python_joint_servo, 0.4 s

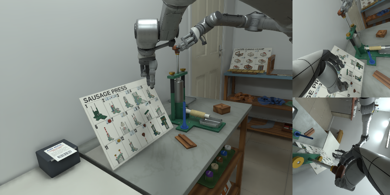R joints 83 63 -65 114 126 -27 -102, 643 -6 1147, 67 60 -43, -67 74 -1, 39, tips 14 22 134, 26 73 135, 6 81 135, -11 46 60. L joints 100 88 -104 122 99 -35 5, 592 301 1023, -1 0 -100, -70 71 1, 45, tips 14 -20 134, 26 -82 136, 6 -81 135, -10 -43 71. Torso joints 692. Base. Camera 108 899 1202, 63 -72 -30, -77 -64 -7
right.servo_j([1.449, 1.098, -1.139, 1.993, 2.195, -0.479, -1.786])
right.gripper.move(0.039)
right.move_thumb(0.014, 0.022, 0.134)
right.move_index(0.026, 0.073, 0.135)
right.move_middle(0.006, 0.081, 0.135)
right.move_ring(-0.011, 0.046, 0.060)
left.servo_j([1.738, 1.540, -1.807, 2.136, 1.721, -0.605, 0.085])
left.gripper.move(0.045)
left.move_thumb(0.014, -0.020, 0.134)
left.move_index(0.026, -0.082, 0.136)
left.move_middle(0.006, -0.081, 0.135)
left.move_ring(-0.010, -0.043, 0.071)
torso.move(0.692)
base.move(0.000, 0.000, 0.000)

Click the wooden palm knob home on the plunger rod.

right.servo_j([1.431, 1.087, -1.143, 1.988, 2.189, -0.476, -1.793])
right.gripper.move(0.022)
right.move_thumb(0.017, 0.064, 0.118)
right.move_index(0.023, 0.058, 0.131)
right.move_middle(0.006, 0.056, 0.125)
right.move_ring(-0.011, 0.046, 0.061)
left.servo_j([1.737, 1.536, -1.806, 2.130, 1.726, -0.606, 0.082])
